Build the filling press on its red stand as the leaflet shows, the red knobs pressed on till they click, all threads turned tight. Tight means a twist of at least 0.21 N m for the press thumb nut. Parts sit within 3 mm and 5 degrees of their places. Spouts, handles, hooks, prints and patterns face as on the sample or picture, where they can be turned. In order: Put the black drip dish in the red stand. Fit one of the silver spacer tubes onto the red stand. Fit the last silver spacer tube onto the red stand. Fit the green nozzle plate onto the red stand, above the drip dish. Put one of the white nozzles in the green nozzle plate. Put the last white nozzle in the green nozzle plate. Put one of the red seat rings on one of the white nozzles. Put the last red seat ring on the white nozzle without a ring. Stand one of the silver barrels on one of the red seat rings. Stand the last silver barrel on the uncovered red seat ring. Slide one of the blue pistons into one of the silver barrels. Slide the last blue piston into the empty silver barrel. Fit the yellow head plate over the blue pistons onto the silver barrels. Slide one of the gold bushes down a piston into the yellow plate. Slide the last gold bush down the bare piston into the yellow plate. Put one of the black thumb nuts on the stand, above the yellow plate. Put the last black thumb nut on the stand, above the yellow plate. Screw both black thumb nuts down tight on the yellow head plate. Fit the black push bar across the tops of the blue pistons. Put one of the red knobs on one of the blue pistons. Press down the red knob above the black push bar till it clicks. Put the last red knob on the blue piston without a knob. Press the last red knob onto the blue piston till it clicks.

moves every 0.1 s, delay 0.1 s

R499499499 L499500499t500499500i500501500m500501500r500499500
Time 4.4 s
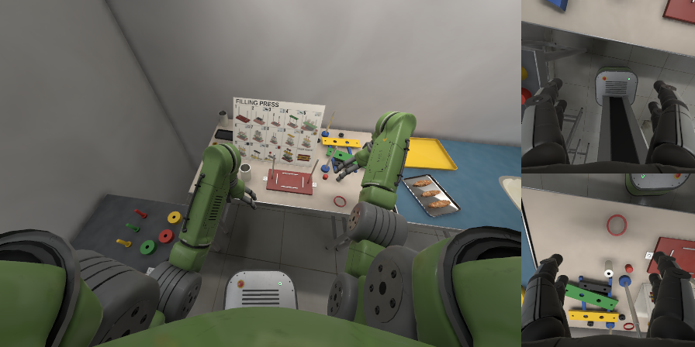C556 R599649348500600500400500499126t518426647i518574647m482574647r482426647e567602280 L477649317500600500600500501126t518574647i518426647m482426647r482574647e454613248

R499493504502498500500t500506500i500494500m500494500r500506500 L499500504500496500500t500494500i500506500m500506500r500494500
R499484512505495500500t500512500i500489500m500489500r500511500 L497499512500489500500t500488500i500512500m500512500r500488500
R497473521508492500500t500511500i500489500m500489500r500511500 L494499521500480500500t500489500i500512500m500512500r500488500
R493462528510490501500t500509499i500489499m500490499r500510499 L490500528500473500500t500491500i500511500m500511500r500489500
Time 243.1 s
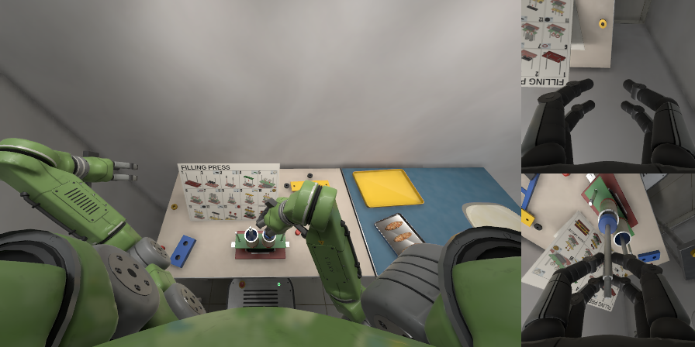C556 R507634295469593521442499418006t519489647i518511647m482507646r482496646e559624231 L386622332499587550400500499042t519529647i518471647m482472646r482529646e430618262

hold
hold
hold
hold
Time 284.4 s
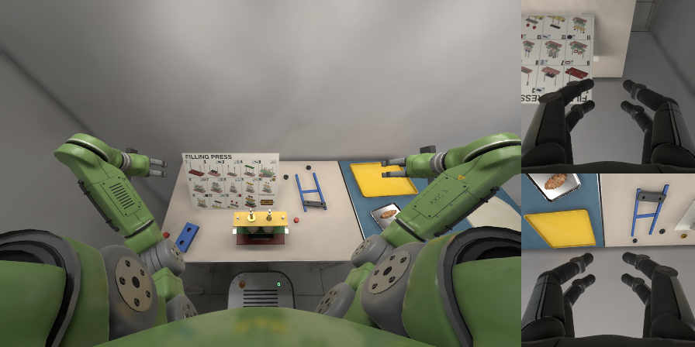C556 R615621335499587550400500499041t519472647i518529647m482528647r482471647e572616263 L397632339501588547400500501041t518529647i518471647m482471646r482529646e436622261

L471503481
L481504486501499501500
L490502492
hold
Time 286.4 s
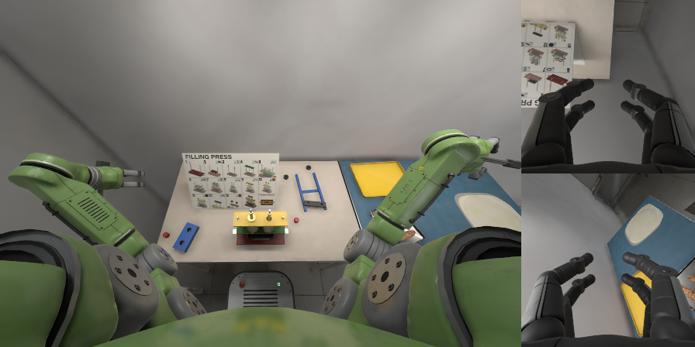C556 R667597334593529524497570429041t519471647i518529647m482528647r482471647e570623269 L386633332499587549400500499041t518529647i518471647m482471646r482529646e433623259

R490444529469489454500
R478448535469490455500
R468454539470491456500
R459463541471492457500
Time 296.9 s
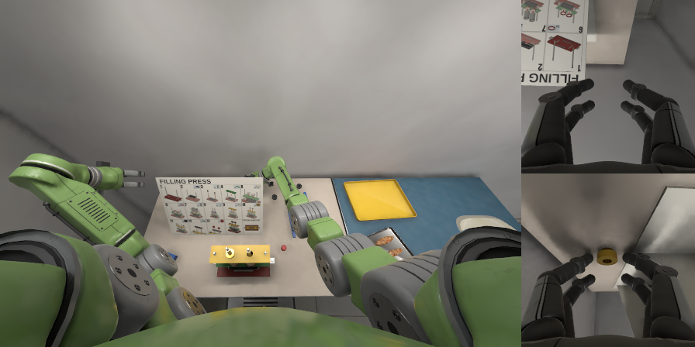C556 R481705361438578496506500400041t519472647i518529647m482528647r482471647e538628293 L386634331499587550400500499041t518529647i518471647m482471646r482529646e434623258

Rt500503499i500495499m500495499r500505499
Rt500507498i500489497m500489497r500511497
Rt500510497i500484495m500485495r500515495
Rt500512497i500483495m500484495r500516495
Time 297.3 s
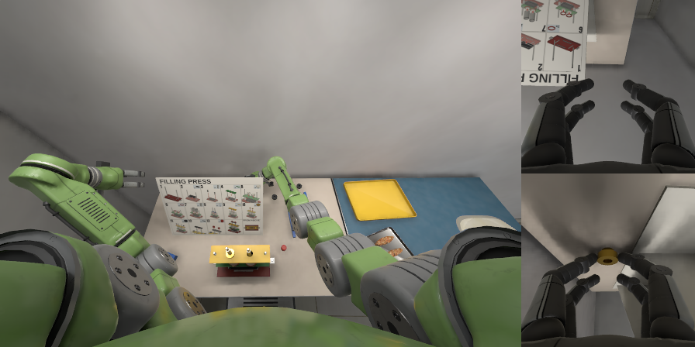C556 R481705361438578496506500400024t519479646i518520646m482518645r482482645e538628293 L386634331499587550400500499041t518529647i518471647m482471646r482529646e434623258

Rt500511496
Rt500512496i500484494m500494498
hold
hold
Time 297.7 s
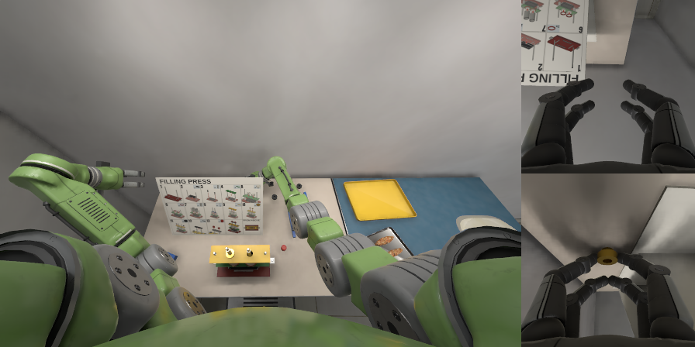C556 R481705361438578496506500400022t519480646i518519646m482506642r482493642e538628293 L386634331499587550400500499041t518529647i518471647m482471646r482529646e434623258

R501484499
R500468499
R500453501
R499442501
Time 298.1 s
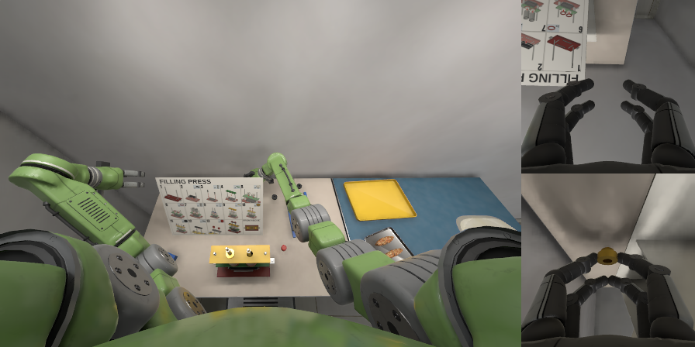C556 R480693361438579497506500400022t519480646i518519646m482506642r482493642e539628289 L386634331499587550400500499041t518529647i518471647m482471646r482529646e434623258

R499435501
R499434500
R500434499499500500500
R502433495
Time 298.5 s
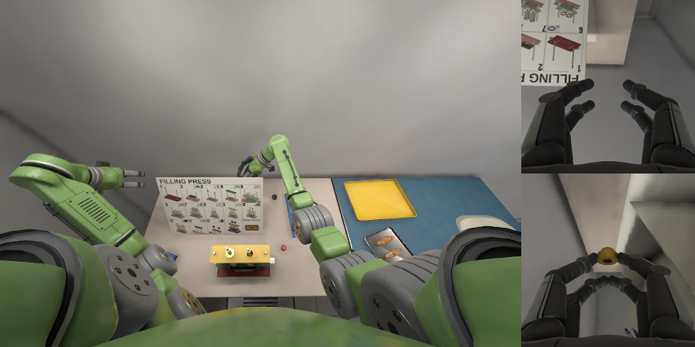C556 R480665361438579497505500400022t519480646i518519646m482506642r482493642e539623289 L386634332499587550400500499041t518529647i518471647m482471646r482529646e434623258

R504435488
R507437480500500500500
R510444468
R512453456499500500500
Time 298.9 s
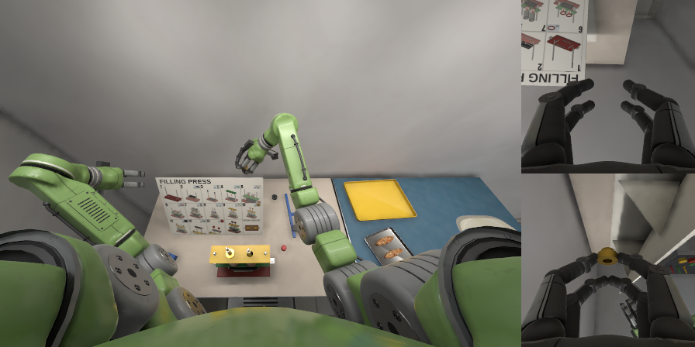C556 R482639353439579498504501400022t519480646i518519646m482506642r482493642e540617284 L386634331499587549400500499041t518529647i518471647m482471646r482529646e434623258

R512466446
R512478440499500501500
R512489436
R510497434499500500500
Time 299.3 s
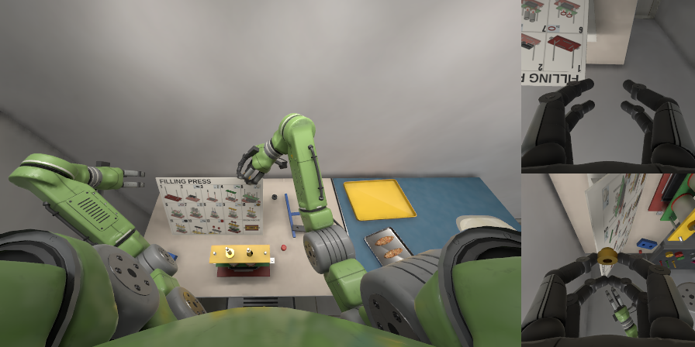C556 R487628329438579499503501400022t519480646i518519646m482506642r482493642e545617265 L386634332499587550400500499041t518529647i518471647m482471646r482529646e434623259

R508503433
R506507434498500500500
R504509434
R502510435
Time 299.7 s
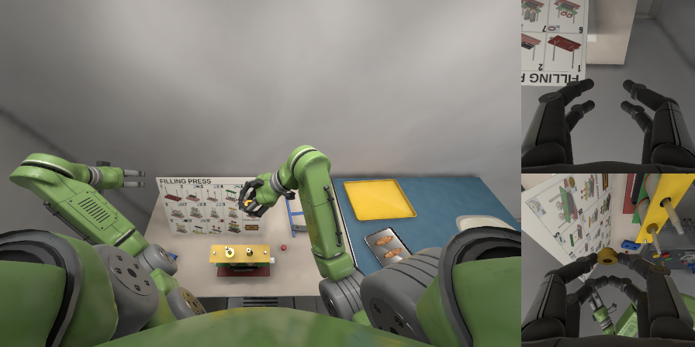C556 R490630301438579500501501400022t519480646i518519646m482506642r482493642e553621240 L386634332499587550400500499041t518529647i518471647m482471646r482529646e434623259

R501511441
R501510450499499500500
R500509462
R500507474499500500500
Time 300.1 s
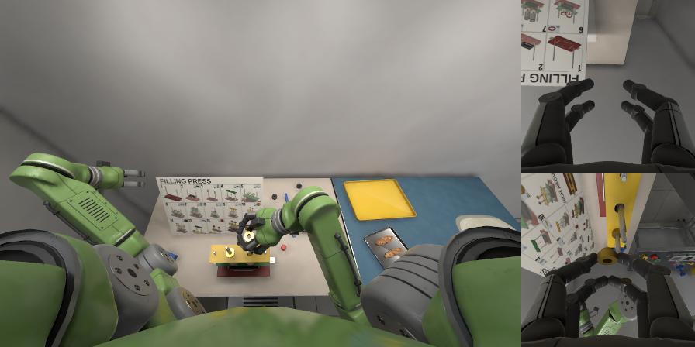C556 R490634280439579500501501400022t519480646i518519646m482506642r482493642e564624224 L386634332499587550400500499041t518529647i518471647m482471646r482529646e434623259

R500504487
R500502496
hold
hold
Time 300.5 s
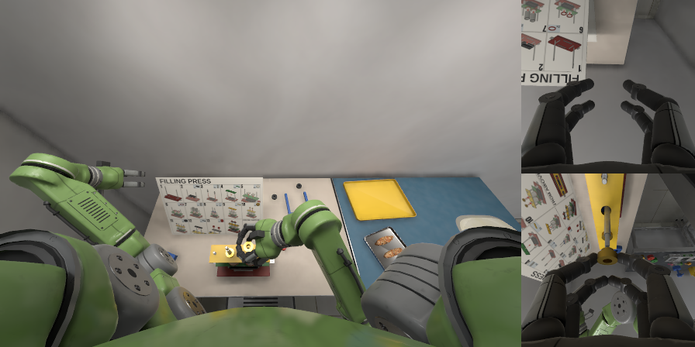C556 R490635276439579500501500400022t519480646i518519646m482506642r482493642e566624221 L386634332499587550400500499041t518529647i518471647m482471646r482529646e434623259

hold
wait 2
R500501499
hold
hold
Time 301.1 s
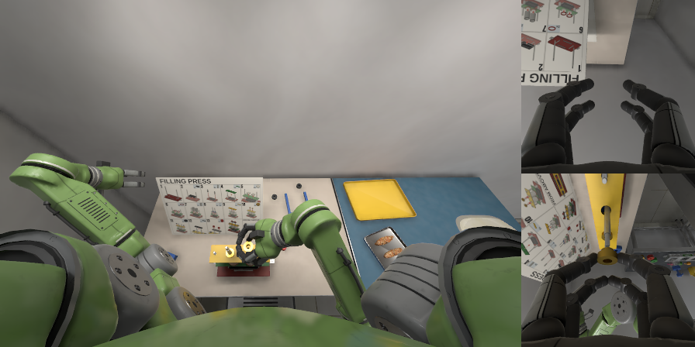C556 R489636276439579499501500400022t519480646i518519646m482506642r482493642e566624222 L386634332499587550400500499041t518529647i518471647m482471646r482529646e434623259

R501499499
hold
R501501499 L501497499
R500502499501500502500
R500504499e501506498
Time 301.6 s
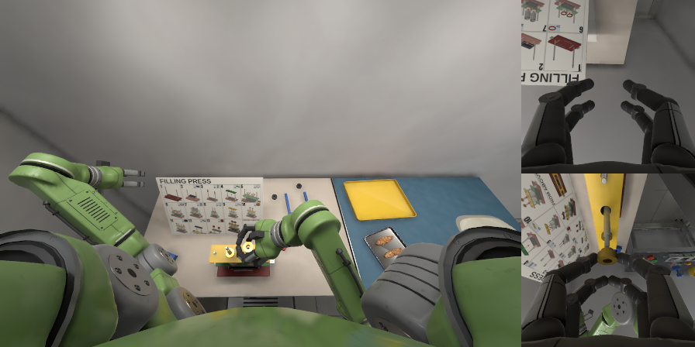C556 R489636276438578500501501400022t519480646i518519646m482506642r482493642e567624221 L386633332499587550400500499041t518529647i518471647m482471646r482529646e434623259

R501505499
R501505499
R501505500
R501506500
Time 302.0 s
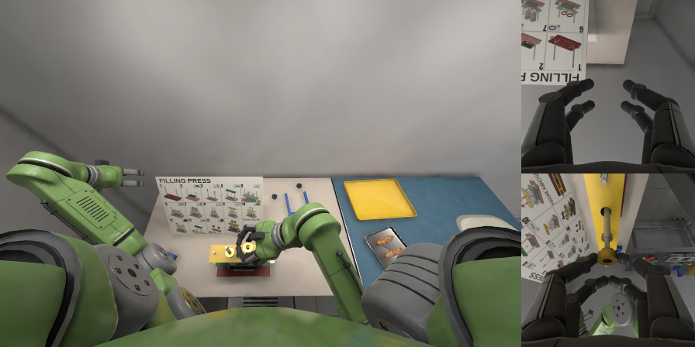C556 R489638276437578500501501400022t519480646i518519646m482506642r482493642e567625220 L386632332499587550400500499041t518529647i518471647m482471646r482529646e433622259

R500506499
R500505499
R501505499
R501506499t500512495i500485495
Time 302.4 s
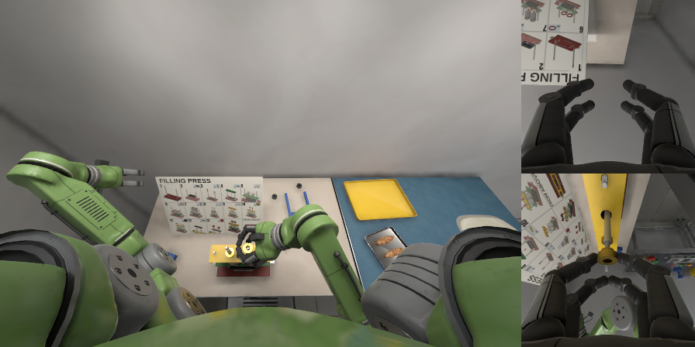C556 R489640276437578500501501400022t519480646i518519646m482506642r482493642e568626220 L386632332499587550400500499041t518529647i518471647m482471646r482529646e433622259

R501505499
R501505499
R501505499
R501505499
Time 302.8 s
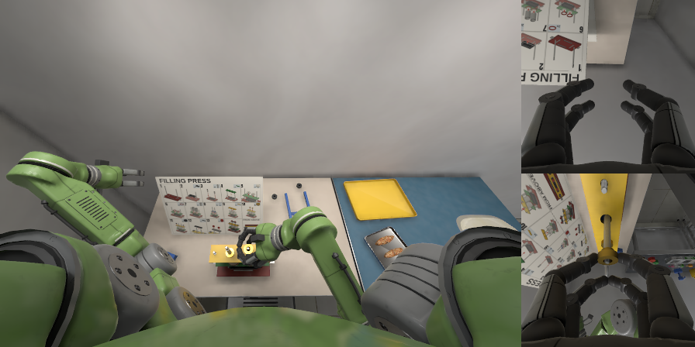C556 R489643276437578500501501400022t519481646i518519646m482506642r482493642e568627219 L386632332499587550400500499041t518529647i518471647m482471646r482529646e433622259

R500503500
R501502500
hold
hold
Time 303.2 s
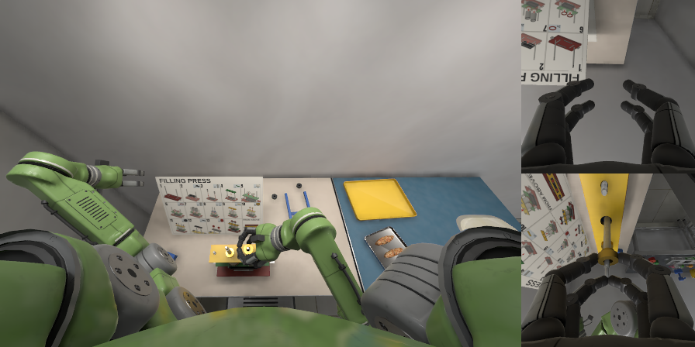C556 R489643276437578500501501400022t519481646i518520646m482506642r482493642e568627219 L386632332499587550400500499041t518529647i518471647m482471646r482529646e433622259

R500504499 L500502500
R500505500499500499500
R499505501496500498500
R499502501496500498500t500511497i500483494e493502509
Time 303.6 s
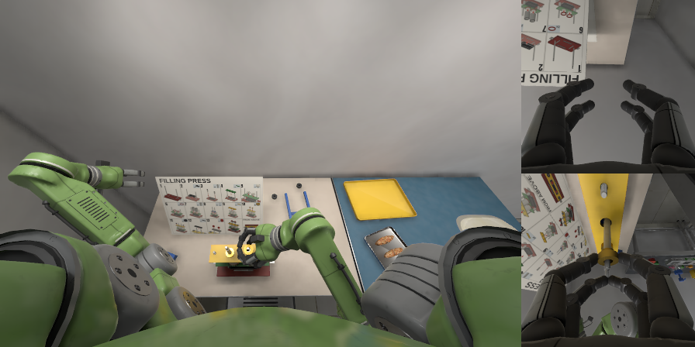C556 R489645276438579498501498400022t519481645i518520646m482506642r482493642e568627220 L386633332499587550400500499041t518529647i518471647m482471646r482529646e433623259

hold
L501499499
hold
R501500499
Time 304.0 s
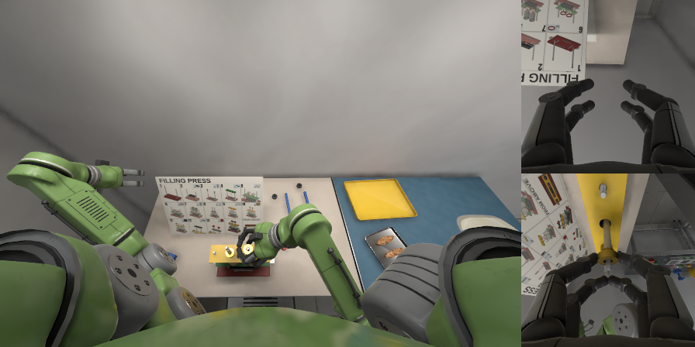C556 R489645276439579497501497400022t519481646i518520646m482506642r482493642e567627221 L386633332499587550400500499041t518529647i518471647m482471646r482529646e434622259

hold
hold
R501498500
R501497500
hold
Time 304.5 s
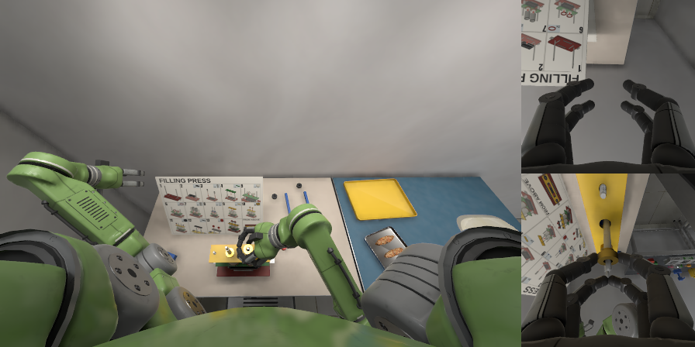C556 R489644277439579497501497400022t519481646i518520646m482506642r482493642e567627221 L386633332499587550400500499041t518529647i518471647m482471646r482529646e434623259

hold
hold
R501511500
R501523500
